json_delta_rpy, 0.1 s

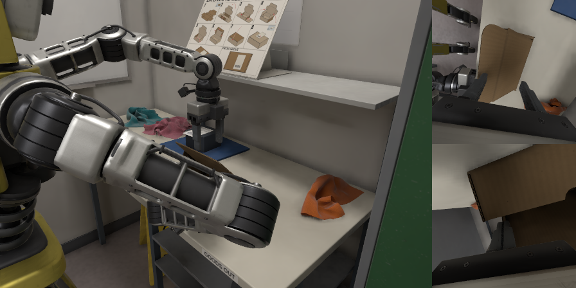R 446 -158 96, 97 -4 -22, 5 100 6, 2. L 467 -60 221, 0 0 -100, 100 1 0, 70. Base. Camera -61 -666 550, 62 68 -39, 74 -68 0

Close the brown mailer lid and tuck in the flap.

{"right": {"grip": 0.00}, "left": {"position": {"x": -6.4, "y": 0.5, "z": -5.0}}}
